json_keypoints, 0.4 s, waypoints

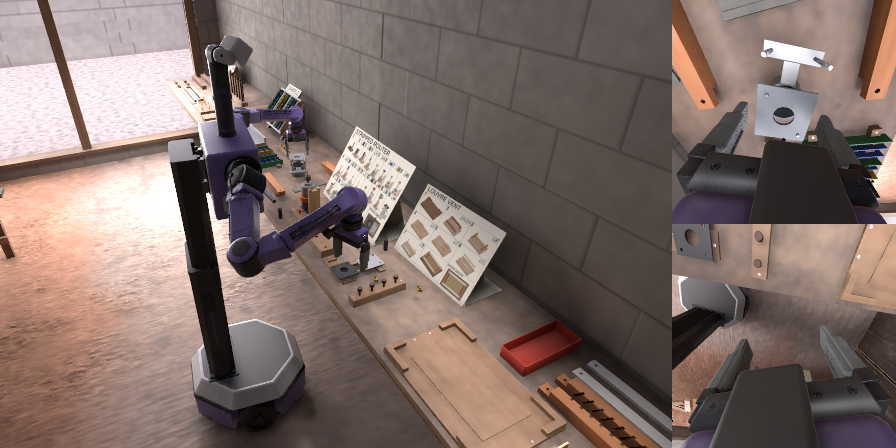R 329 -500 263, 0 1 -100, 49 -87 -1, 94. L 455 665 131, 0 0 -100, -99 16 0, 94. Base. Camera -87 -1625 1131, 27 81 -52, 95 -32 -1
{"right": {"points": [329.6, -501.5, 383.3, 301.8, -450.7, 263.8, 356.9, -550.1, 262.9]}, "left": {"points": [454.3, 664.9, 250.8, 398.7, 674.1, 130.6, 510.9, 655.6, 131.0]}, "base": [0.0, 0.0, 0.000]}

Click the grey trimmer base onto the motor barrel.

{"right": {"points": [329.6, -501.5, 383.3, 301.7, -450.8, 263.8, 356.8, -550.2, 262.8]}, "left": {"points": [454.2, 665.2, 224.2, 398.2, 674.0, 104.1, 510.5, 656.4, 104.3]}}
